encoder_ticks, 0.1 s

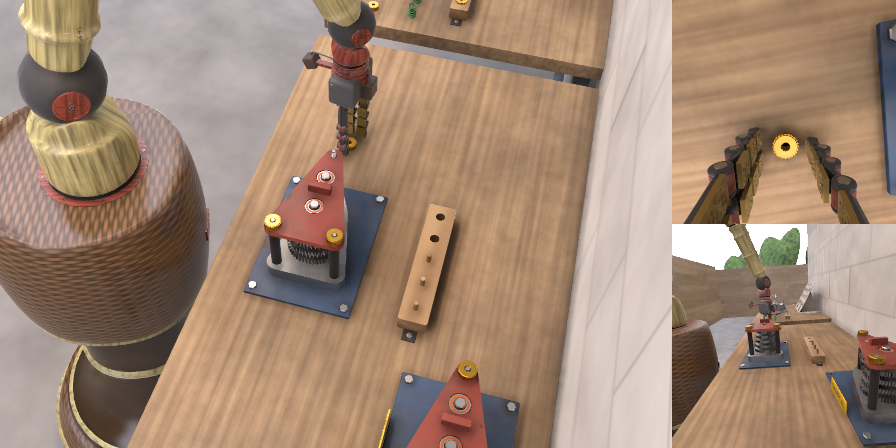R joints -20 14 40 101 0 24 48, 481 160 867, 0 0 -100, -47 -88 0, 46. Torso joints 261. Camera 385 -898 2018, 4 59 -80, 100 -6 0
1825,2212,2503,3195,2045,2325,2591,46,261

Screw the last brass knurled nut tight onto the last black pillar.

1828,2214,2504,3195,2056,2322,2577,46,261
